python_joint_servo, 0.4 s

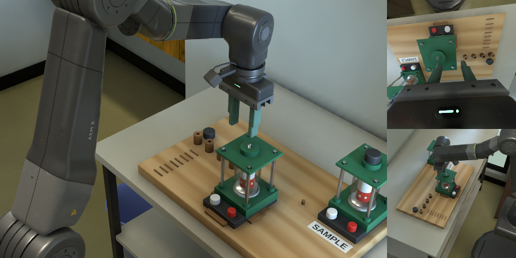R joints -11 32 79 0 70 11, 564 28 211, -1 0 -100, 0 100 0, 46. Torso joints 457. Base. Camera -182 -663 946, 53 60 -59, 75 -66 0
arm.servo_j([-0.185, 0.550, 1.384, 0.001, 1.213, 0.187])
arm.gripper.move(0.046)
torso.move(0.457)
base.move(0.000, 0.000, 0.000)

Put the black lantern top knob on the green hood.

arm.servo_j([-0.345, 0.704, 1.238, 0.004, 1.206, 0.345])
